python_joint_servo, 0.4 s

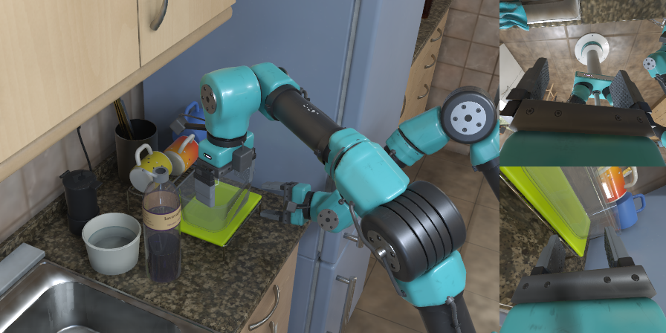R joints -18 42 113 7 -50 88, 720 -61 110, 94 30 -17, 26 -29 92, 61. L joints -18 21 73 -19 92 18, 592 258 393, 0 0 -100, 0 -100 0, 94. Camera -30 987 1103, 50 -65 -57, -77 -64 5
right.servo_j([-0.319, 0.728, 1.977, 0.115, -0.869, 1.538])
right.gripper.move(0.061)
left.servo_j([-0.315, 0.366, 1.275, -0.332, 1.610, 0.320])
left.gripper.move(0.094)

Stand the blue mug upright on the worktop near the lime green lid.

right.servo_j([-0.295, 0.636, 1.839, 0.040, -0.569, 2.129])
right.gripper.move(0.088)
